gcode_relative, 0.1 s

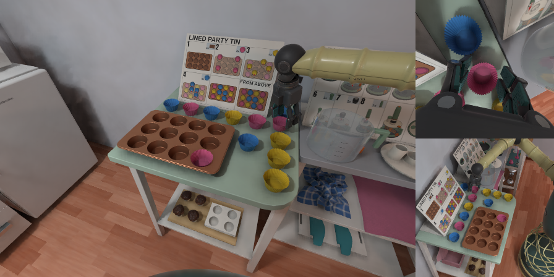R 767 -183 850, 15 -21 -97, -82 -57 0, 63. Head 9 41. Camera 134 13 1264, 74 12 -66, 16 -99 0

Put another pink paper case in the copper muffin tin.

G91 G1 X-1.1 Y1.4 Z13.1 A0.0 B0.0 C0.0 S62.0
